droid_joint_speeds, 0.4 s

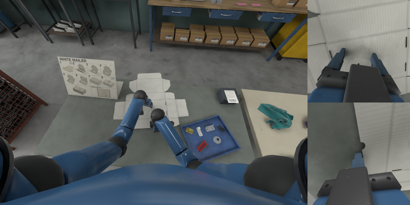R joints -32 2 95 0 -97 -61, 395 -22 13, 1 0 -100, 100 5 1, 0. L joints -17 18 73 0 -73 0, 589 60 18, 30 -9 -95, -29 -96 0, 80. Torso joints 729. Base. Head 0 58. Camera 95 0 841, 53 0 -85, 0 -100 0

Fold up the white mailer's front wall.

[-0.08, -0.15, 0.24, -0.19, 0.23, 0.06, 1.00, 0.00, 0.00, -0.01, 0.00, 0.00, 0.00, 0.15, 0.000, 0.000, 0.000, 0.000, 0.00, 0.00]
